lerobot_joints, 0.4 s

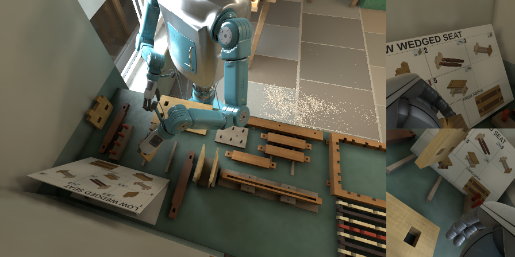R joints 33 11 -67 117 -1 -89 48, 378 45 67, 7 4 -100, 92 39 8, 60, tips 15 9 125, 21 84 126, 4 84 125. L joints 27 33 -3 115 40 -79 55, 542 264 198, 21 -56 -80, -92 -39 3, 13, tips 15 -27 124, 16 -65 125, 6 -45 63. Torso joints 321. Base. Camera 531 613 860, -24 -37 -90, -77 63 -5
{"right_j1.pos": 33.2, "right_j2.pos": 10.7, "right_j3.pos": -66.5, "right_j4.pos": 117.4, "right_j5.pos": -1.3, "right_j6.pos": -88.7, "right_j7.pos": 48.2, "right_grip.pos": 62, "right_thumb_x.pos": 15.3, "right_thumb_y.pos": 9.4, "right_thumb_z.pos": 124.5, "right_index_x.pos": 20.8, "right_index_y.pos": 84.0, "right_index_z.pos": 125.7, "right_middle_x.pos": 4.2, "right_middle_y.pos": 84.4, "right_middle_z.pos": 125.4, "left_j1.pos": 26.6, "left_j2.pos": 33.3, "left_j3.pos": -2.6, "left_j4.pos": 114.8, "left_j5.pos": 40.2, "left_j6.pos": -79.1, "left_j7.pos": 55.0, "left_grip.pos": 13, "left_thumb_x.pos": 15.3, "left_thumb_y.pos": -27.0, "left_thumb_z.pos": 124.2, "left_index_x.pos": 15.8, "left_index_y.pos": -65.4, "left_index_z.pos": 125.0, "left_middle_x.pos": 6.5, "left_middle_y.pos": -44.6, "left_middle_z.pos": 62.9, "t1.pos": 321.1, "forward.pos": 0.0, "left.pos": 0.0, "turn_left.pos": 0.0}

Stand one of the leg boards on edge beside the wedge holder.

{"right_j1.pos": 33.2, "right_j2.pos": 10.7, "right_j3.pos": -66.5, "right_j4.pos": 117.5, "right_j5.pos": -1.3, "right_j6.pos": -88.6, "right_j7.pos": 48.2, "right_grip.pos": 63, "right_thumb_x.pos": 15.3, "right_thumb_y.pos": 9.6, "right_thumb_z.pos": 124.1, "right_index_x.pos": 20.8, "right_index_y.pos": 84.4, "right_index_z.pos": 125.7, "right_middle_x.pos": 4.2, "right_middle_y.pos": 84.1, "right_middle_z.pos": 125.4, "left_j1.pos": 32.2, "left_j2.pos": 24.9, "left_j3.pos": -13.0, "left_j4.pos": 112.2, "left_j5.pos": 31.9, "left_j6.pos": -78.6, "left_j7.pos": 58.2, "left_grip.pos": 0, "left_thumb_x.pos": 20.5, "left_thumb_y.pos": -60.1, "left_thumb_z.pos": 111.1, "left_index_x.pos": 20.5, "left_index_y.pos": -34.7, "left_index_z.pos": 112.0, "left_middle_x.pos": 6.5, "left_middle_y.pos": -44.6, "left_middle_z.pos": 62.9, "t1.pos": 321.1, "forward.pos": -0.1, "left.pos": -0.1, "turn_left.pos": 0.0}
